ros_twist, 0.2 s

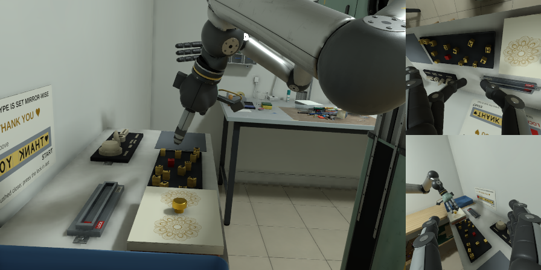R 454 -292 1124, 47 88 -7, 87 -48 -12, 126, tips 0 -75 145, 23 74 147, 0 74 147, -23 74 147. L 488 125 960, 28 -37 -89, 23 92 -32, 24, tips 0 22 145, 23 -100 132, 0 -20 147, -23 -100 132. Base. Camera 474 819 1152, -5 -96 -27, -100 3 7

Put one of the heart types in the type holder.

right_twist: {linear: {x: 0.000, y: -0.002, z: 0.000}, angular: {x: 0.00, y: 0.00, z: 0.00}}
right_gripper: {position: 0.126}
right_thumb: {thumb_x: 0.000, thumb_y: 0.000, thumb_z: 0.000}
right_index: {index_x: 0.000, index_y: 0.000, index_z: 0.000}
right_middle: {middle_x: 0.000, middle_y: 0.000, middle_z: 0.000}
right_ring: {ring_x: 0.000, ring_y: 0.000, ring_z: 0.000}
left_twist: {linear: {x: 0.062, y: -0.056, z: -0.127}, angular: {x: 0.59, y: -0.10, z: -0.74}}
left_gripper: {position: 0.024}
left_thumb: {thumb_x: 0.000, thumb_y: 0.000, thumb_z: 0.000}
left_index: {index_x: 0.000, index_y: 0.000, index_z: 0.000}
left_middle: {middle_x: 0.000, middle_y: 0.000, middle_z: 0.000}
left_ring: {ring_x: 0.000, ring_y: 0.000, ring_z: 0.000}
cmd_vel: {linear: {x: 0.000, y: 0.000}, angular: {z: 0.00}}
